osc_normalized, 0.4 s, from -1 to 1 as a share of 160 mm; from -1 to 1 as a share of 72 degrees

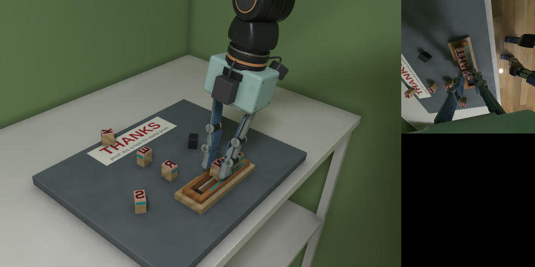R 569 -48 78, 3 16 -99, -94 -32 -8, 23. Camera 122 300 493, 70 -48 -54, -54 -84 6

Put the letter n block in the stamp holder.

[0.027, -0.013, -0.028, -0.020, 0.047, 0.000, 1.00]
